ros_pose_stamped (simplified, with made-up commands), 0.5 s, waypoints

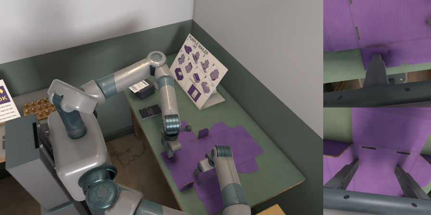R 548 -160 17, 0 28 -96, -100 1 0, 95. L 425 -17 28, 0 1 -100, -1 -100 -1, 0. Base. Camera 118 -611 1118, 27 62 -74, 91 -41 -1
right_pose: {position: {x: 0.5484, y: -0.1599, z: 0.0175}, orientation: {x: -0.698, y: 0.703, z: 0.099, w: 0.100}}
right_gripper: {position: 0.0946}
left_pose: {position: {x: 0.4253, y: -0.0165, z: 0.0275}, orientation: {x: -1.000, y: 0.006, z: 0.002, w: 0.003}}
left_gripper: {position: 0.0000}
base: {forward: 0.0000, left: 0.0000, turn_left: 0.000}

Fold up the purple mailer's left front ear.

right_pose: {position: {x: 0.5475, y: -0.1596, z: 0.0081}, orientation: {x: -0.699, y: 0.701, z: 0.097, w: 0.100}}
right_gripper: {position: 0.0947}
left_pose: {position: {x: 0.4244, y: -0.0164, z: 0.0639}, orientation: {x: -1.000, y: 0.003, z: 0.003, w: 0.001}}
left_gripper: {position: 0.0150}
base: {forward: 0.0000, left: -0.0002, turn_left: -0.001}
